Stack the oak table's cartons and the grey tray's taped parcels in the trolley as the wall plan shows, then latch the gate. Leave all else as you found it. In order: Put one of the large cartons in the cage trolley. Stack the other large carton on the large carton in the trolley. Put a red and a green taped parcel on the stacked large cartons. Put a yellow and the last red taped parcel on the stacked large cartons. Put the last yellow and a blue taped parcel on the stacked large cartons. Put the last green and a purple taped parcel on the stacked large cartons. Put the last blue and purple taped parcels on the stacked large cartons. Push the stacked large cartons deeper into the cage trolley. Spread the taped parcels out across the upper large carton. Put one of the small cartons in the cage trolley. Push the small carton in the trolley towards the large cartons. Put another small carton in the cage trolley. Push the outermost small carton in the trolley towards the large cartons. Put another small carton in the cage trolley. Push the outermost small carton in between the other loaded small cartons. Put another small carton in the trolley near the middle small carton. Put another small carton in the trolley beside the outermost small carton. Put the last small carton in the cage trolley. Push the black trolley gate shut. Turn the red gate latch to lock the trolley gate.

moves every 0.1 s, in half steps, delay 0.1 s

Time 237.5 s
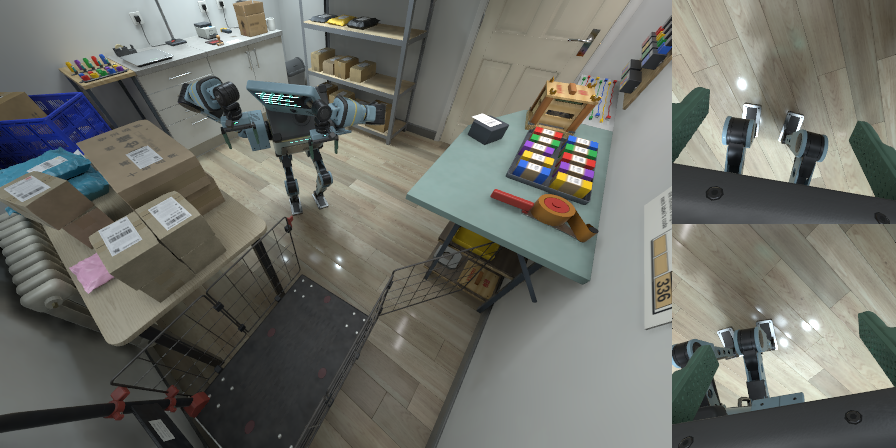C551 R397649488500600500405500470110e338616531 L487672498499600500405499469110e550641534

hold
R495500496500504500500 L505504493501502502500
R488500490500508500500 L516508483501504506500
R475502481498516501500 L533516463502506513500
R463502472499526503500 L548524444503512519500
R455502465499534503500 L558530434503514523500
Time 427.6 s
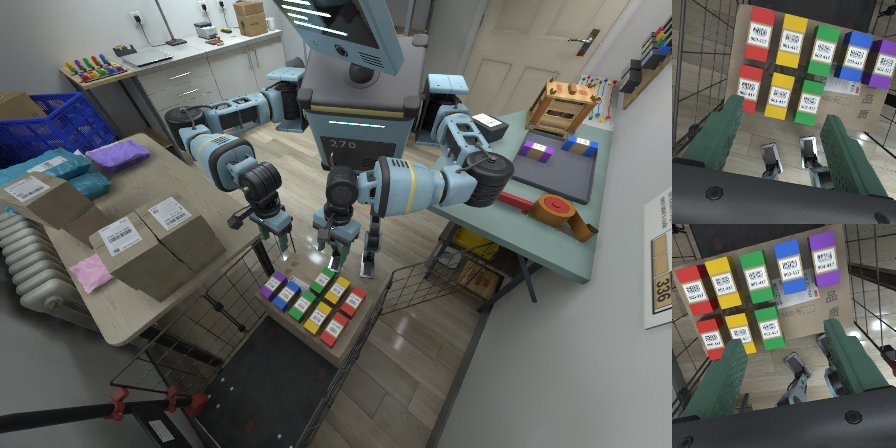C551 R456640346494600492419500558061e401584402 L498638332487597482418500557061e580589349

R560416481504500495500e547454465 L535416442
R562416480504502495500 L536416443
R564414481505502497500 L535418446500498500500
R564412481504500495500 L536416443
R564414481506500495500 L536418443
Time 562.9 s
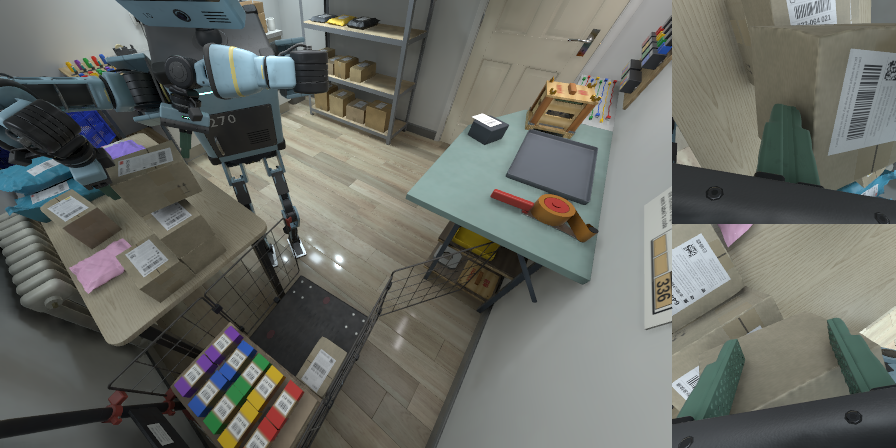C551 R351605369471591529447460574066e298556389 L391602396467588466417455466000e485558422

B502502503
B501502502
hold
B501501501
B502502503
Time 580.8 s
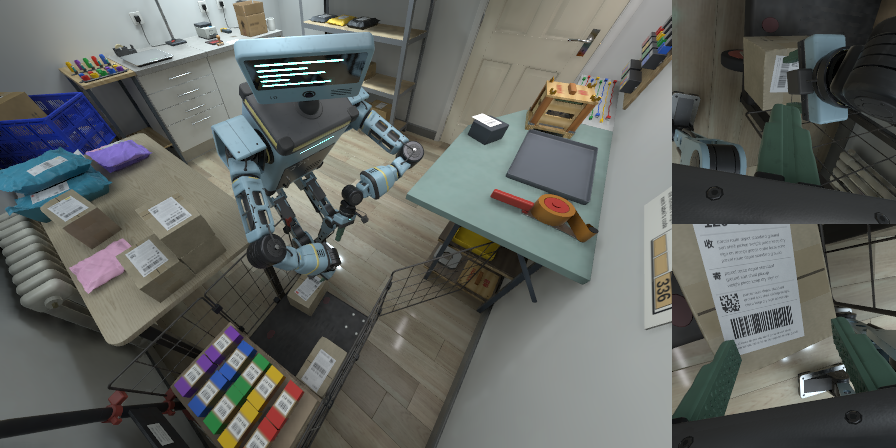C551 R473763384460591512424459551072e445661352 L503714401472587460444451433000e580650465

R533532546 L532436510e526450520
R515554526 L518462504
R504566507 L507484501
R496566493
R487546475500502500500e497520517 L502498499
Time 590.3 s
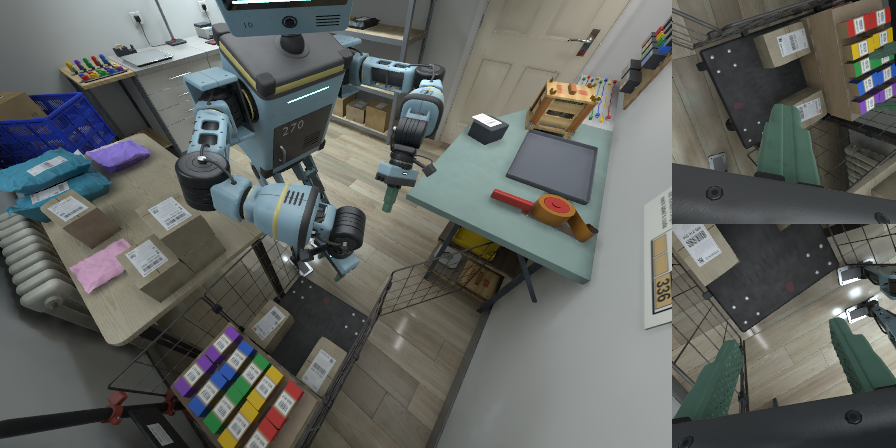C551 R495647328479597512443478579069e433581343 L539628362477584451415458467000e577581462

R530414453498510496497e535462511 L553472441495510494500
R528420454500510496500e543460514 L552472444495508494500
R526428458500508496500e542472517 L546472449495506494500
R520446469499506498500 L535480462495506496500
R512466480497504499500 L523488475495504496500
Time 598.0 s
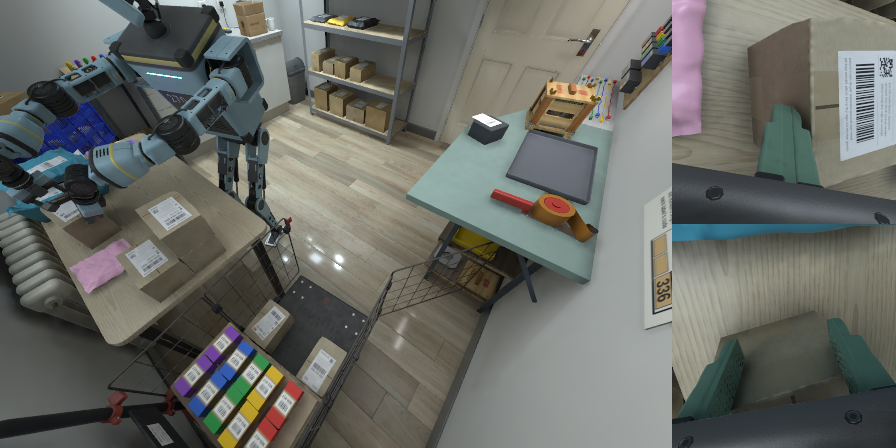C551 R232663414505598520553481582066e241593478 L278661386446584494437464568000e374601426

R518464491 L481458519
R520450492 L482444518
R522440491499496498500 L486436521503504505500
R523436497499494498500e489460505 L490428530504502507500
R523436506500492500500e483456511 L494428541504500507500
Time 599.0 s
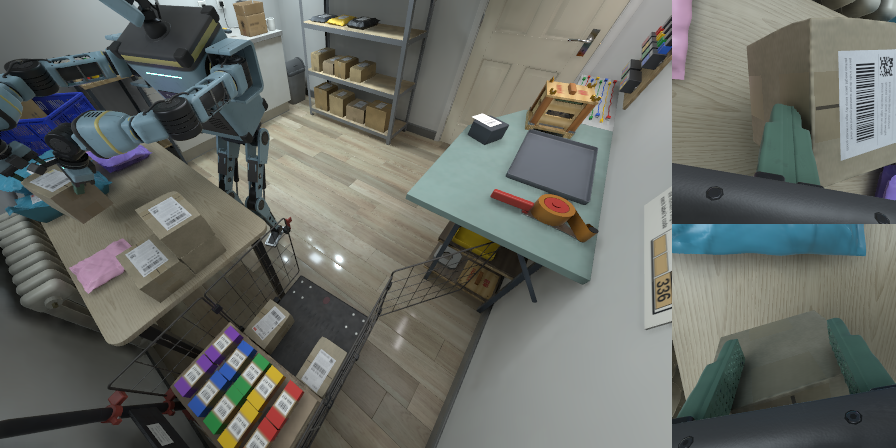C551 R233637423503598520543481588066e230578487 L282635400447584491430463561000e386585419

R510446542500482500500 L495440588505490504500
R510446542499482498500 L495442586506490504500
R510444542499484498500 L495442583505490504500
R508446543500484500500 L495442583505490504500
R508446543500484500500 L495442581505488504500
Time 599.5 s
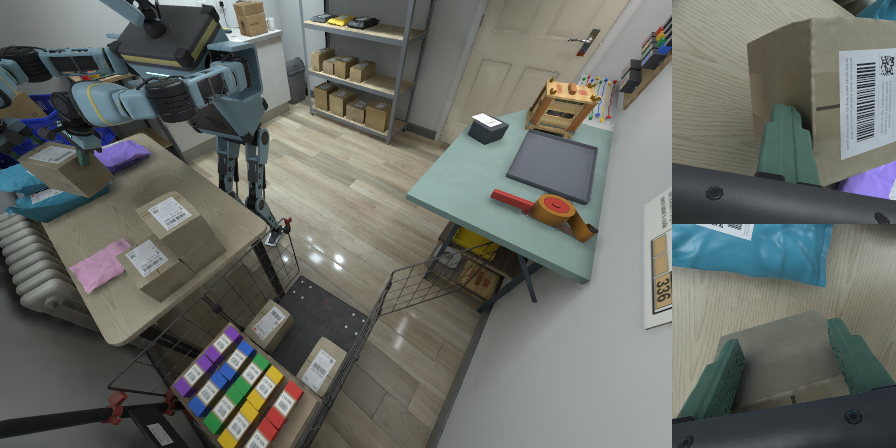C551 R232624436500598520529480594066e221571499 L284621420449585486422462550000e388572419

R509446545500484500500e483474538 L496442581505488504500
R509446545500484500500e485474537 L496442581505490504500e483452515
R509446545500484500500e488476538 L495444579505490504500e478454518
R508444543500486500500e487476536 L494442577503488505500
R508454538500486500500e492474533 L494452568503490505500e485476510
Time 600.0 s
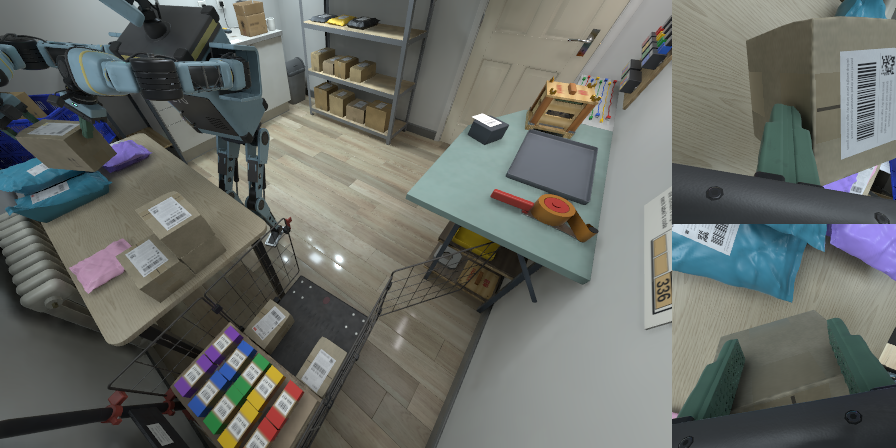C551 R232610448497598520515480597066e216565511 L285607440452586482416461538000e384560423

R507460532500488500500e497470529 L495456556502492504500e479468520
R510472524500492500500e498480519 L494470541502494504500
R508478516500494500500e498488514 L494474528502496504500
R508488507 L494486514
R507494501
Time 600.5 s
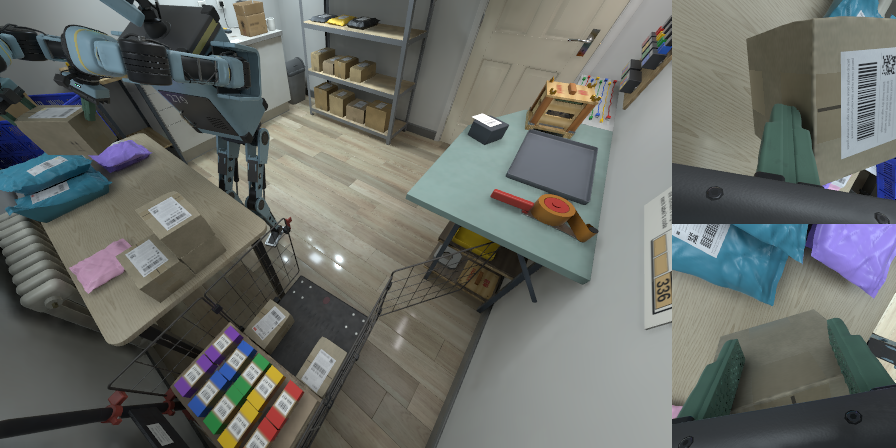C551 R232602455495598520506480598066e214560518 L285599452453586480413460530000e379552427

hold
hold
L493492504
B501501501
B501502503
B502503505
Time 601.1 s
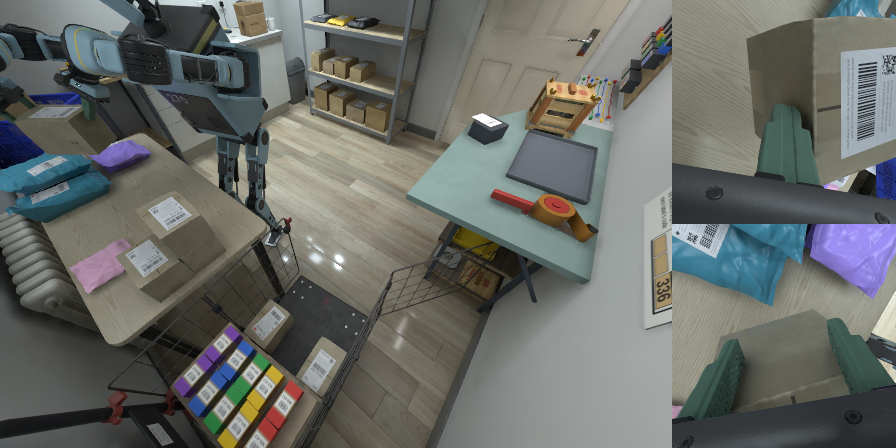C551 R232602455495598520506480598066e215559517 L285599452453586480413460530000e379552427

B503504507
B505505508
B505506510
B505507511
B506508512
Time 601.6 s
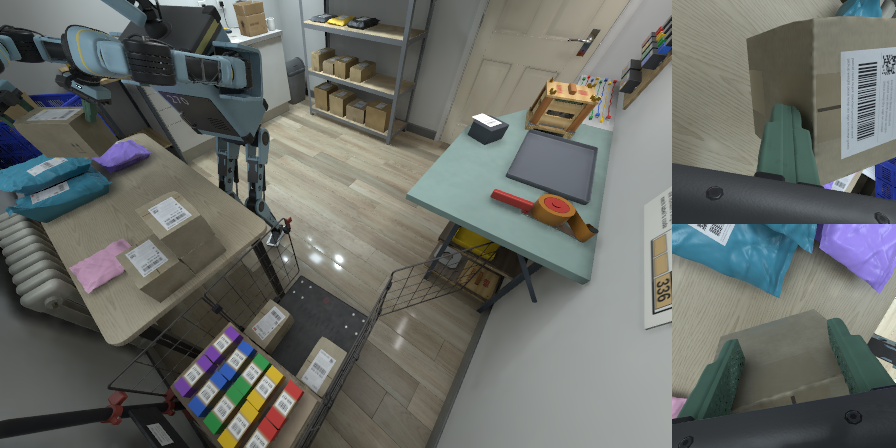C551 R235602449495598520503480598066e217559511 L289599447454586479413460528000e383552425

B506508512
B506508512
B506508512
B506508512
B505507511
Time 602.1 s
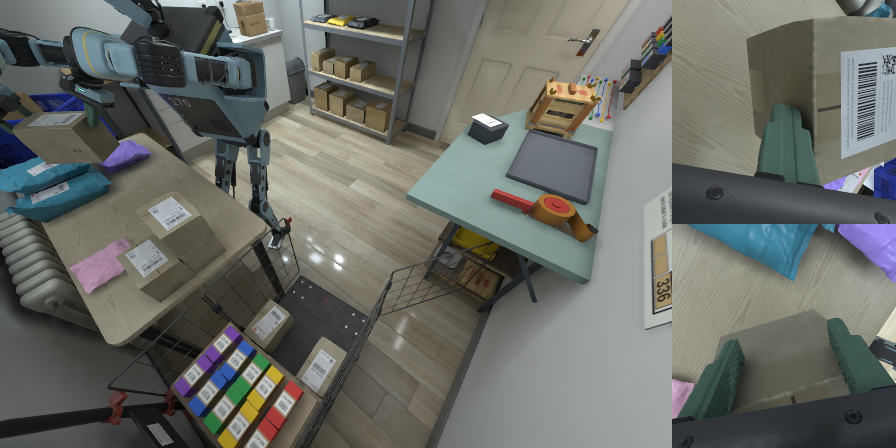C551 R243602439494598520499480598066e221559500 L296599440455586477411460524000e391552422

B505506510
B504505508
B503504506
B502503505
B502502503
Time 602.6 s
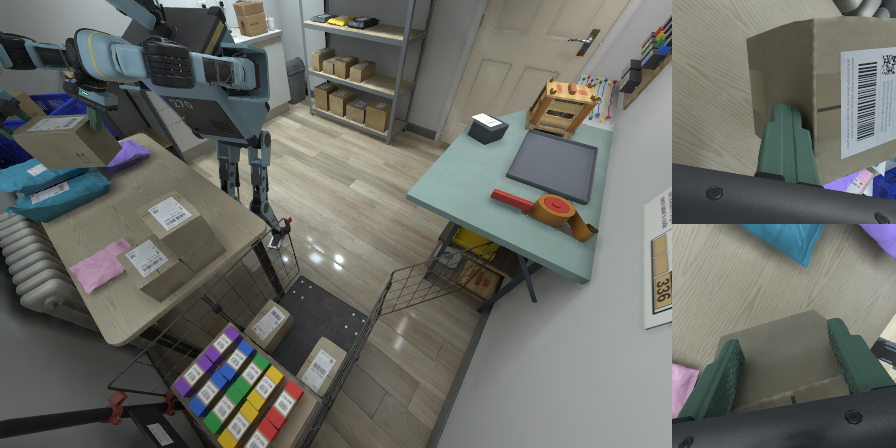C551 R248602432493598520496480598066e224559492 L302599434456586475411460521000e398552420

hold
B501501501
B501502503
B502503505
B503504507
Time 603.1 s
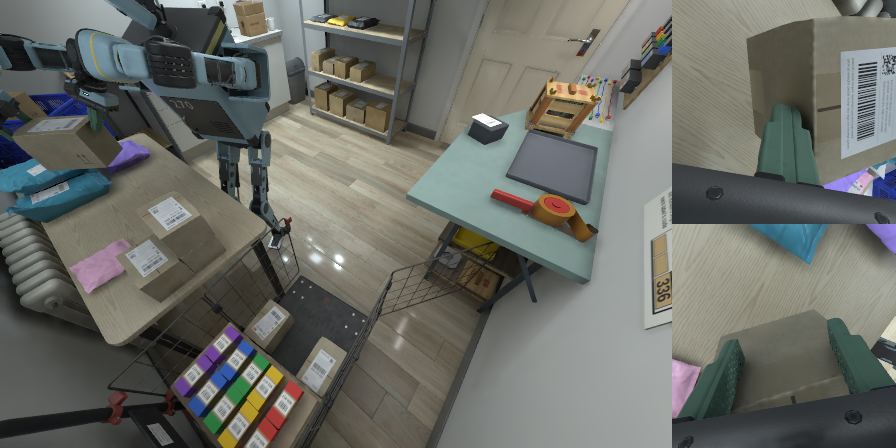C551 R250602429493598520494480598066e226559489 L303599433456586474410460520000e400552419

B505506509
B505507510
B505507511
B506507512
B506508512
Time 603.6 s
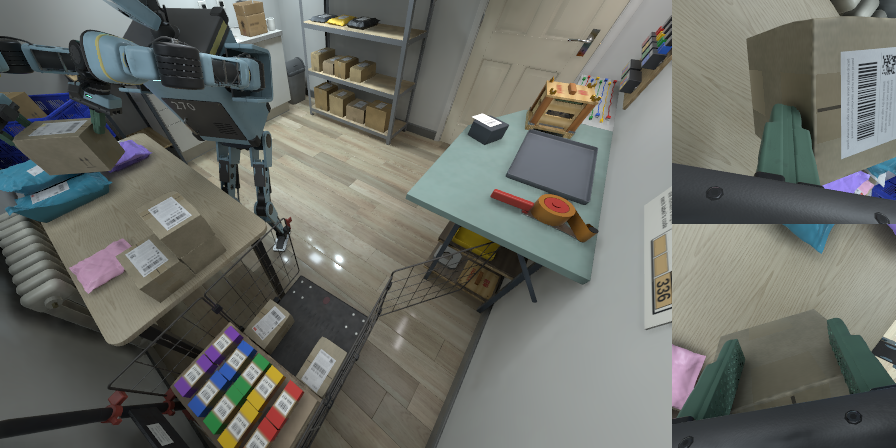C551 R256602423492598519491480598066e229560482 L309599428457586473410460517000e405552418

B506508512
B506508512
B506508512
B505507511
B505506509
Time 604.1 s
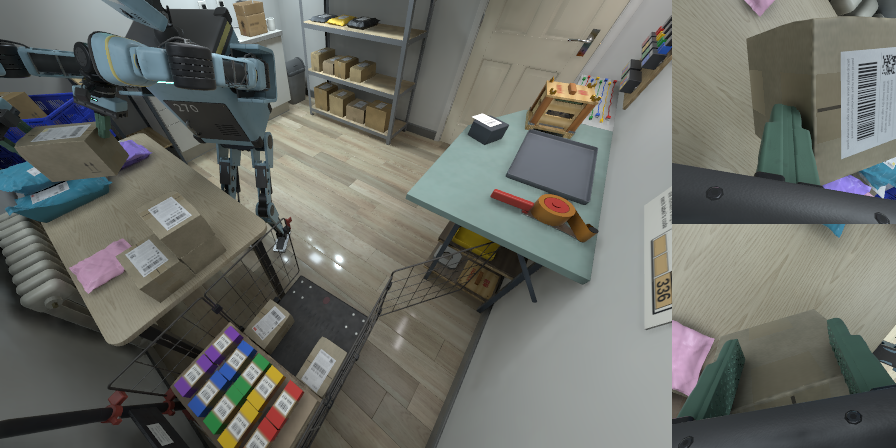C551 R264602414491598519487480597066e235559472 L317599421458586471409460512000e414552416

B504505508
B503504507
B502503505
hold
B501501501
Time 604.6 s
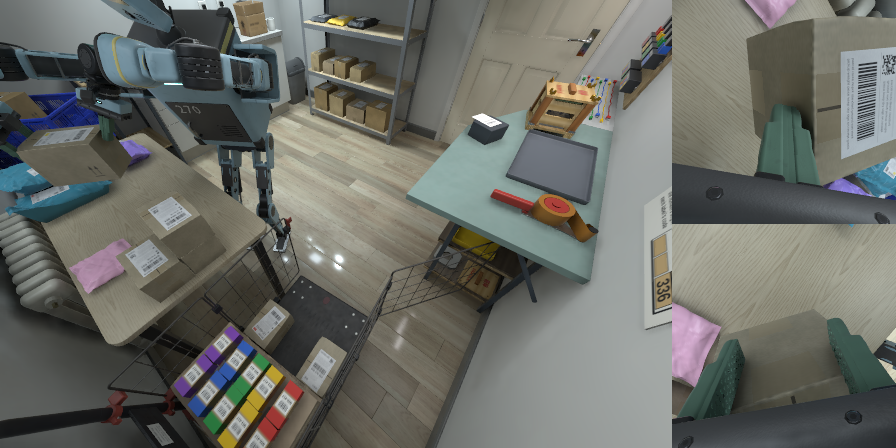C551 R269602408491598519484480597066e238559465 L322599417459586470409460510000e419552415

B501501502
B502502503
B503503505
B503505507
B504506509
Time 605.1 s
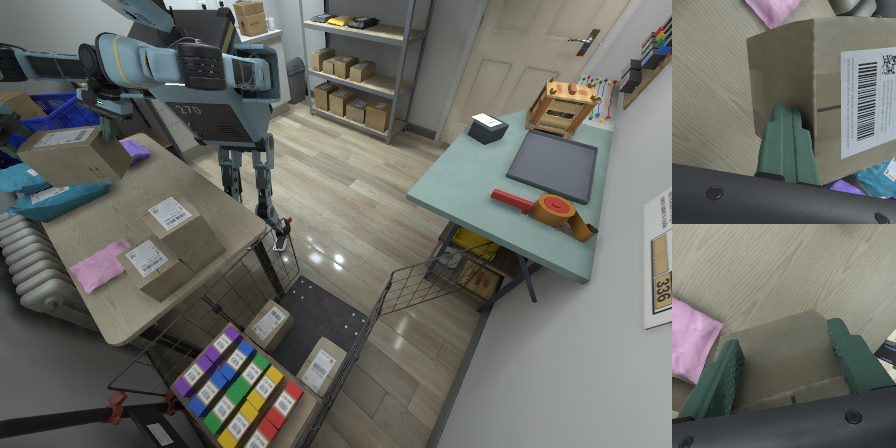C551 R271602406491598519483480596066e240559463 L324599416459586469409460509000e421552414

B505506510
B506507511
B506508512
B506508512
B506508512
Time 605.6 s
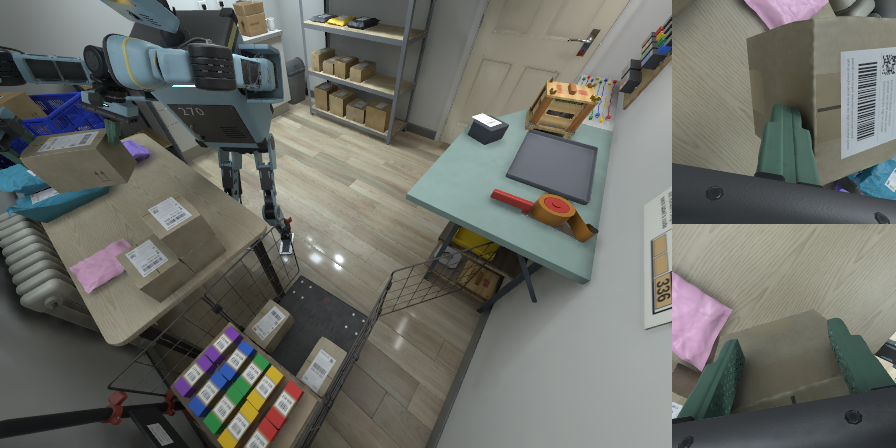C551 R280602398490598518479480596066e246560453 L332599410461586468408460505000e430552413

B506508512
B505507512
B505506511
B505506509
B504505508
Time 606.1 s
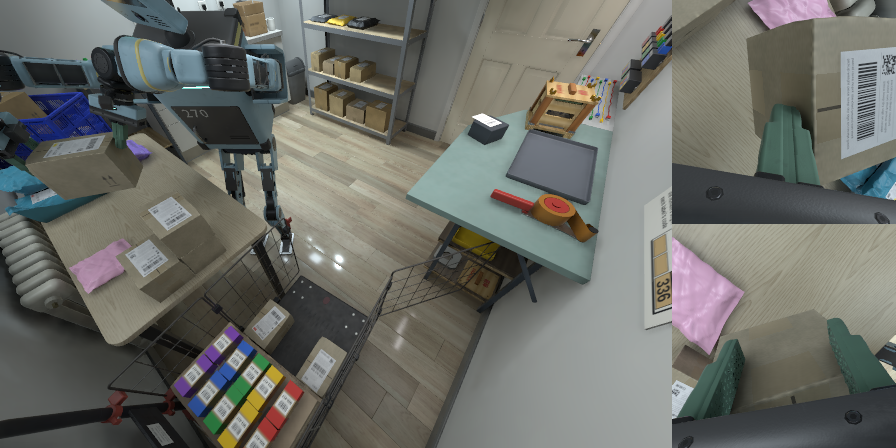C551 R288602391489598518474480595066e253559444 L340599405462586466408460501000e437552412

B503504507
B502503505
B501502502
hold
B501501501
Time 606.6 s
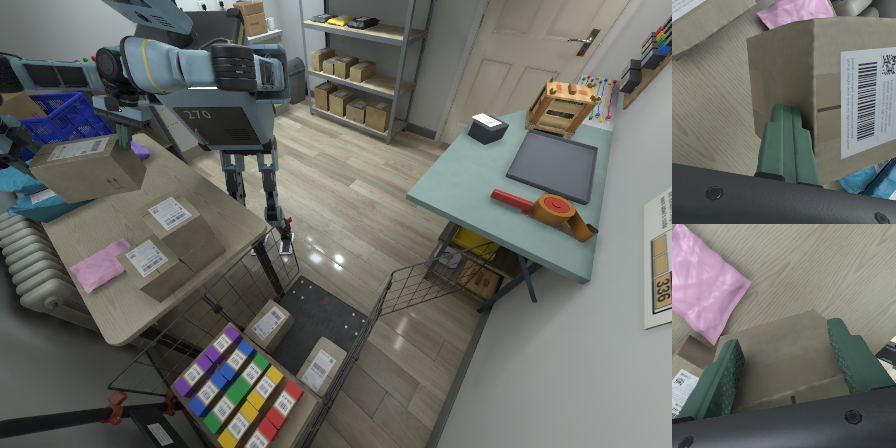C551 R292602388488598518473480594066e255559441 L344599403463586465408460499000e440552412

B502502504
B503504506
B504505507
B504506509
B505506510
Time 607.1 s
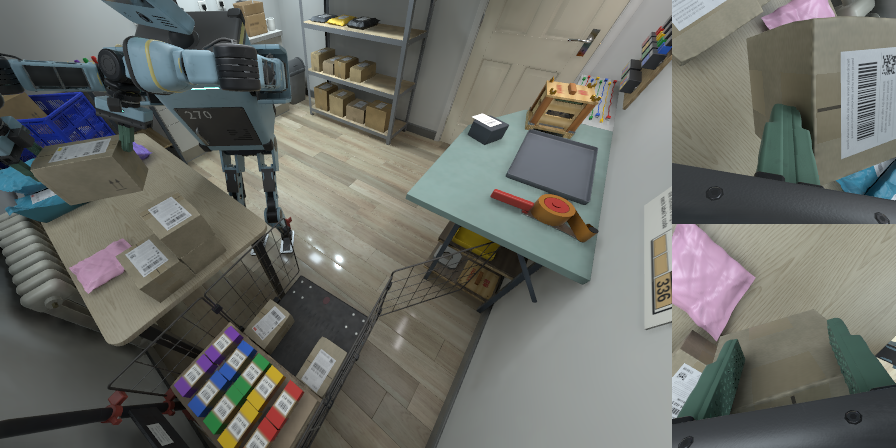C551 R296602385488598517471480594066e257560438 L347599402463586465408460498000e443552411

B506507511
B506508512
B506508512
B506508512
B506508512
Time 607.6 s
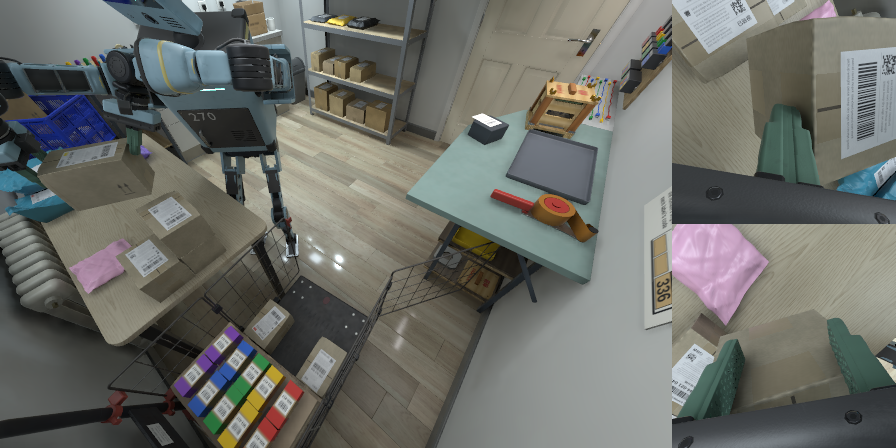C551 R305602379488598517467480592066e264560429 L355599397465586463409460494000e451552411

B505507512
B505506511
B505506509
B504505507
B503504506
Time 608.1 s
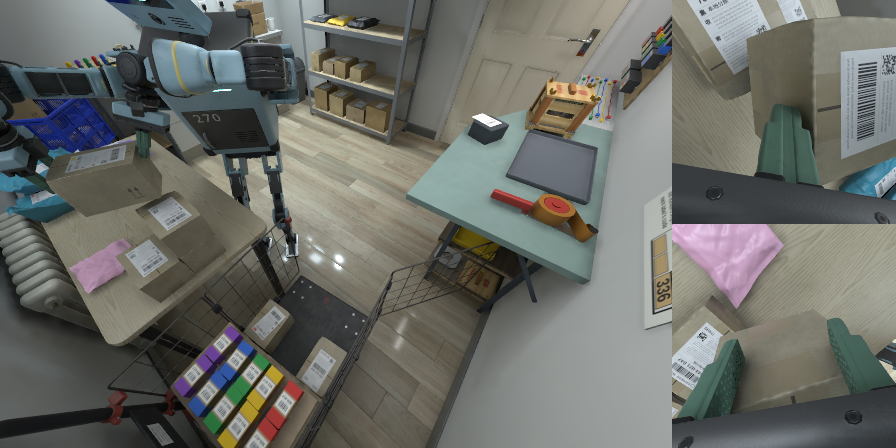C551 R314602373487598516463480591066e271559422 L364599393466586462409460490000e459552411

B502503505
hold
hold
B501501502
B502503504
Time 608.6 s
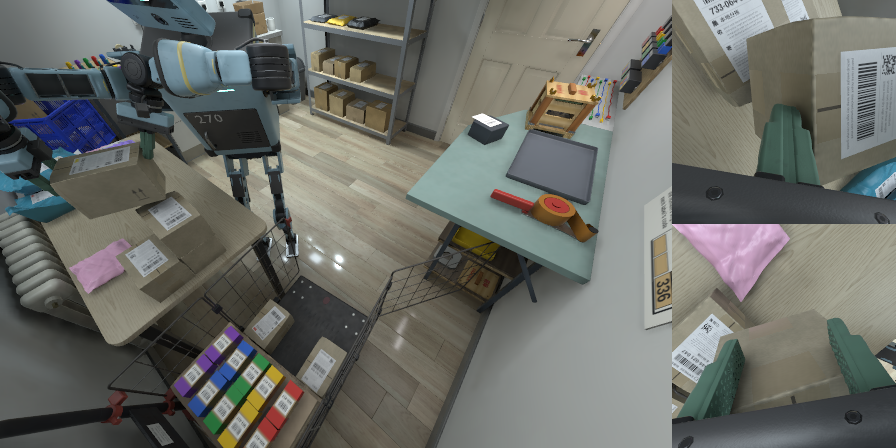C551 R317602371487598516462480590066e274559419 L366599392467586461409460489000e461552411

B503504506
B504505507
B505506509
B505507511
B505507512
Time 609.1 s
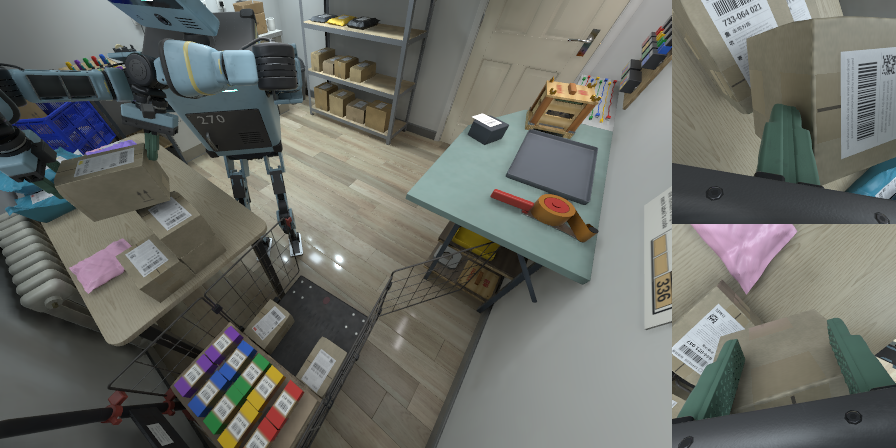C551 R322602368486598516460480589066e278559415 L371599390468586460409460486000e466552411

B506508512
B506508512
B506508512
B506507512
B506507511
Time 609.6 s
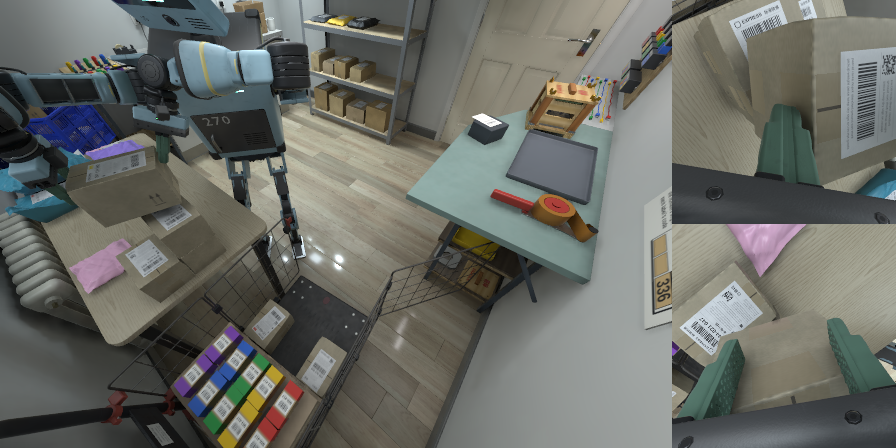C551 R333602362485598515456480587066e287559407 L381599386470586459410460482000e474552412

B505507510
B504506509
B504505508
B503504506
B502502504
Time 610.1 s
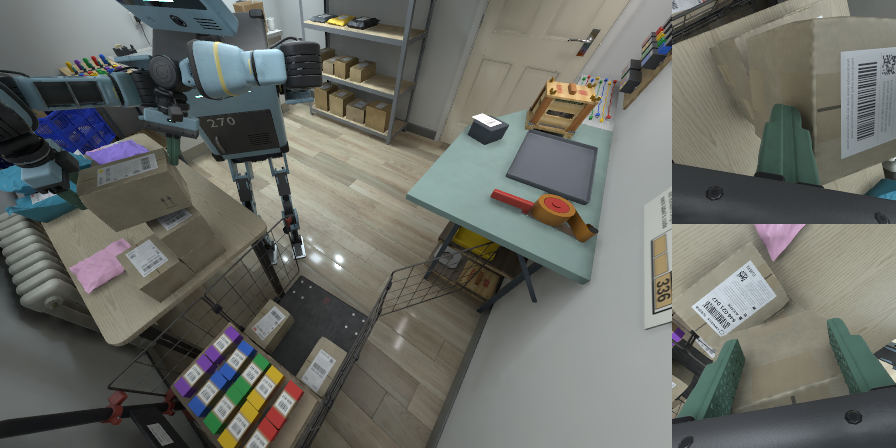C551 R342602357485598515453480586066e294559401 L389599384471586458411460479000e481552413

hold
hold
B501502502
B502503504
B503504506
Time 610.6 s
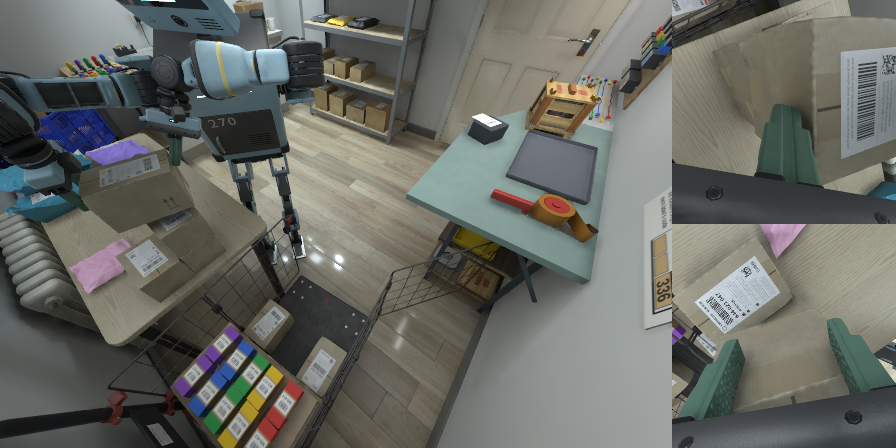C551 R344602356485598514452480585066e296559399 L390599383472586458411460478000e483552413

B504505508
B505506510
B505507511
B506508511
B506508512
